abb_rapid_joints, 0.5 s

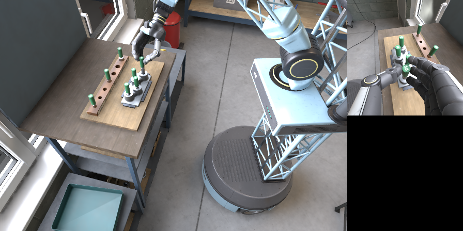R joints 12 43 -35 110 -102 -76 123, 668 -220 1004, 44 61 -66, 81 -58 0, 16, tips 0 -19 175, 30 15 177, 0 21 179, -30 15 177. Torso joints 536. Base. Camera 591 679 1771, -5 -59 -81, -100 6 2
MoveAbsJ [11.7,42.7,-35.2,109.8,-102.4,-76.4,122.7], vmax, fine, tool0;
g_MoveTo 16.4;
Set_thumb [0.0,-18.8,175.0];
Set_index [30.3,14.7,176.9];
Set_middle [0.0,20.9,178.7];
Set_ring [-30.3,14.8,176.9];
Set_torso [535.8];
Set_base [0.0,0.0,0.0];

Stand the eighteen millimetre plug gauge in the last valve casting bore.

MoveAbsJ [12.0,43.9,-34.7,109.8,-101.6,-76.1,121.6], vmax, fine, tool0;
g_MoveTo 1.7;
Set_thumb [0.0,-14.5,173.8];
Set_index [30.3,14.6,177.0];
Set_middle [0.0,12.1,175.9];
Set_ring [-30.3,14.9,176.9];
